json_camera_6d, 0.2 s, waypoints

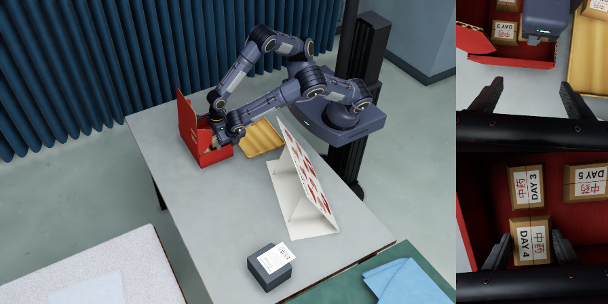R -55 -60 1856, -3 73 69, -45 -62 64, 55. L -1 -37 1724, -15 37 92, 89 -35 29, 80. Base. Camera 2132, -6 -69 -72
{"right": {"position": [-0.055, -0.060, 1.856], "rotation": [-0.894, 0.290, -0.342, -0.448, -0.624, 0.641], "gripper": 0.055}, "left": {"position": [-0.001, -0.037, 1.724], "rotation": [-0.427, -0.861, 0.276, 0.892, -0.351, 0.286], "gripper": 0.080}, "base": [0.000, 0.000, 0.000]}

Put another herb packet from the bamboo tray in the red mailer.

{"right": {"position": [-0.054, -0.030, 1.884], "rotation": [-0.894, 0.283, -0.348, -0.448, -0.622, 0.642], "gripper": 0.040}, "left": {"position": [-0.001, -0.037, 1.724], "rotation": [-0.427, -0.861, 0.276, 0.892, -0.351, 0.285], "gripper": 0.080}, "base": [0.000, 0.000, 0.000]}
